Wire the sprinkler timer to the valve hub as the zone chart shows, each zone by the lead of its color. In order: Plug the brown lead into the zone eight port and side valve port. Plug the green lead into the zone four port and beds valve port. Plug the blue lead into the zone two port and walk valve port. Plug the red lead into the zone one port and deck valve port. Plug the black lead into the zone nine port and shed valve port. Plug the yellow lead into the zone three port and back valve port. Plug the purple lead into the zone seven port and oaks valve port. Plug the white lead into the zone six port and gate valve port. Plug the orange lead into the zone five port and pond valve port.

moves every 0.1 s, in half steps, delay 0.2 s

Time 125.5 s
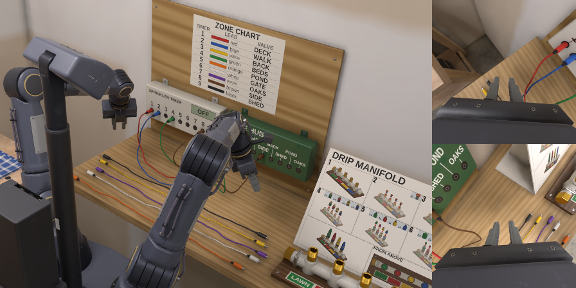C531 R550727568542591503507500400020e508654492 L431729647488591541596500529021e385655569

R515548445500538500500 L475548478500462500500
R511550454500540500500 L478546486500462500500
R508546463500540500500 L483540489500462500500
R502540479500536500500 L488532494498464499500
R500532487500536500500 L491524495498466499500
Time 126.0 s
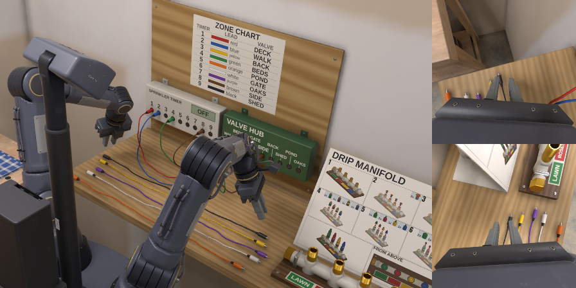C531 R555741550539591486467500406020e509655492 L424743640473591533576499565021e390655572

R497522492500528500500 L493516496500472500500
R498512495500518500500 L496510498500480500500
R499504497500508500500
R498500499500504500500
L499498497
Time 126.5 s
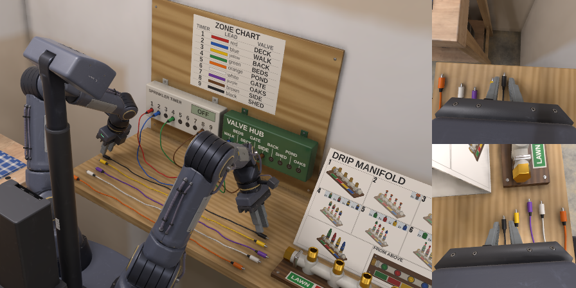C531 R555748548535591477445500417020e510656498 L422748640466591524558500582021e395656576

hold
hold
hold
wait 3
R501510498 L498512499
R503522499 L500524500502498501500
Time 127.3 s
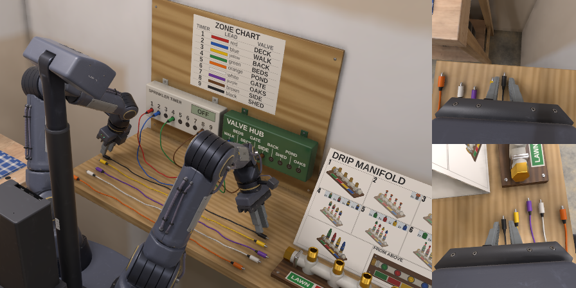C531 R555748548534591476443500418020e510656498 L422748640466591524557500582021e395656576

R503524499 L500526500
R500520500 L501520498
R498514499 L499512497
R499508497 L499508497
hold
